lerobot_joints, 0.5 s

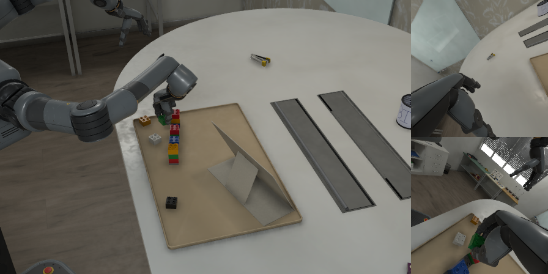R joints 15 106 -15 108 138 -67 -64, 466 -372 1174, -1 0 -100, 28 96 0, 25, tips 16 28 123, 26 70 125, 6 71 124, -14 43 56. L joints 99 32 -62 73 -114 89 -120, 601 -83 1312, 0 0 -100, -100 0 0, 96, tips 17 13 122, 29 -106 123, 6 -107 125, -18 -107 121. Torso joints 798. Camera -498 -1458 2225, 57 54 -62, 68 -73 0
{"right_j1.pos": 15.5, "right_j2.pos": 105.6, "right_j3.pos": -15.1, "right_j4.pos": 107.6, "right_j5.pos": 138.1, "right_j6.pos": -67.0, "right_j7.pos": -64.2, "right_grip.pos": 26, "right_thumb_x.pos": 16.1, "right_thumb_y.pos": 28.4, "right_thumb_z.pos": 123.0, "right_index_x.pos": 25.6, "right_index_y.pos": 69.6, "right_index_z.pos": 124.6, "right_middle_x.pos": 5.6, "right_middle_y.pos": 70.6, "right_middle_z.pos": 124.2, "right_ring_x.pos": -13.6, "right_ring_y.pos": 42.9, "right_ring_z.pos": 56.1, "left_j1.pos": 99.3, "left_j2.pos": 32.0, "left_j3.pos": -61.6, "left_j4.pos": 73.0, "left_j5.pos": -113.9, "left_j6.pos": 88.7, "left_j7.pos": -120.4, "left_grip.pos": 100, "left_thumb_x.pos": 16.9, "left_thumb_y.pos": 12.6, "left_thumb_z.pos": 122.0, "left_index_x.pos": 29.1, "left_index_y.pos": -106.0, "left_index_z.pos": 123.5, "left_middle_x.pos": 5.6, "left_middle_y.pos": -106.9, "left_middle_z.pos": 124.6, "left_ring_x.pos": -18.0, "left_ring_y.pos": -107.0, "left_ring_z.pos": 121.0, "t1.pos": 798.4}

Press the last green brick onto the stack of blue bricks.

{"right_j1.pos": 11.1, "right_j2.pos": 122.2, "right_j3.pos": -22.6, "right_j4.pos": 110.8, "right_j5.pos": 151.5, "right_j6.pos": -47.3, "right_j7.pos": -59.9, "right_grip.pos": 11, "right_thumb_x.pos": 21.2, "right_thumb_y.pos": 63.1, "right_thumb_z.pos": 107.9, "right_index_x.pos": 23.8, "right_index_y.pos": 50.6, "right_index_z.pos": 118.8, "right_middle_x.pos": 5.6, "right_middle_y.pos": 53.5, "right_middle_z.pos": 117.4, "right_ring_x.pos": -13.3, "right_ring_y.pos": 42.2, "right_ring_z.pos": 56.4, "left_j1.pos": 99.2, "left_j2.pos": 31.9, "left_j3.pos": -61.7, "left_j4.pos": 73.1, "left_j5.pos": -114.0, "left_j6.pos": 88.7, "left_j7.pos": -120.3, "left_grip.pos": 100, "left_thumb_x.pos": 16.8, "left_thumb_y.pos": 12.6, "left_thumb_z.pos": 122.0, "left_index_x.pos": 29.1, "left_index_y.pos": -106.0, "left_index_z.pos": 123.5, "left_middle_x.pos": 5.6, "left_middle_y.pos": -106.9, "left_middle_z.pos": 124.6, "left_ring_x.pos": -18.0, "left_ring_y.pos": -107.0, "left_ring_z.pos": 121.0, "t1.pos": 799.4}
